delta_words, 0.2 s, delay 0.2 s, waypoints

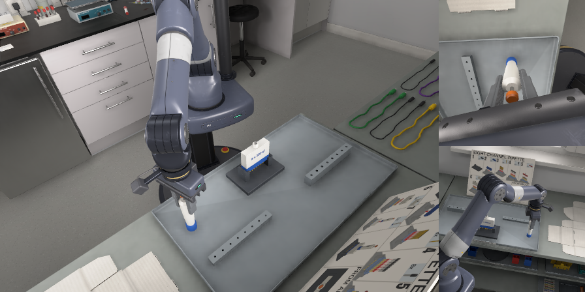R -126 569 417, 0 100 0, -80 -1 59, 29. Base. Camera 669, -5 68 73, 100 8 0

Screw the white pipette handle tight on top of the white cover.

R right 3 up 34 away 2 tipaway 0 close 3 B500500500
